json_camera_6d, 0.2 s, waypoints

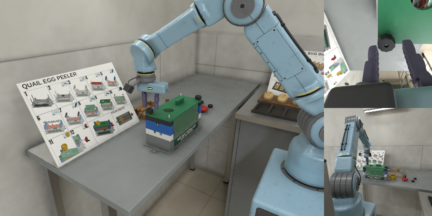R -57 -14 846, 0 92 39, 93 15 -34, 34. Base. Camera 474, 0 -93 -38
{"arm": {"position": [-0.057, -0.014, 0.846], "rotation": [0.367, -0.358, 0.858, 0.930, 0.146, -0.337], "gripper": 0.034}, "base": [0.000, 0.000, 0.000]}

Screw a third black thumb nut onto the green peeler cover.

{"arm": {"position": [-0.007, -0.053, 0.891], "rotation": [0.243, -0.375, 0.895, 0.970, 0.095, -0.223], "gripper": 0.033}, "base": [0.001, 0.000, 0.000]}
